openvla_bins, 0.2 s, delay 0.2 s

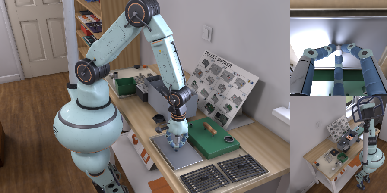R 137 217 1139, 1 87 50, 11 -50 86, 14, tips 0 -15 148, 13 7 148, -13 8 148. Base. Camera 786, -1 -87 -50

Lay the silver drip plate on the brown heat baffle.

128 124 125 128 128 128 37 128 129 126 126 127 126 130 127 126 128 128 128
